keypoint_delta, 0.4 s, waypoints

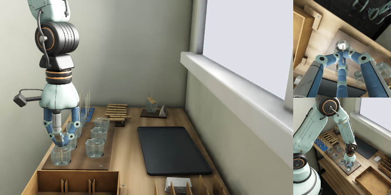R -201 309 706, 0 100 0, -6 0 100, 0, tips 0 -5 146, 8 5 146, -6 4 147. Base. Camera 390, 1 26 97, 100 -4 0

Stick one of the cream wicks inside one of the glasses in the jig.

R499504499501500499501500499t500503498i495497497m506497496
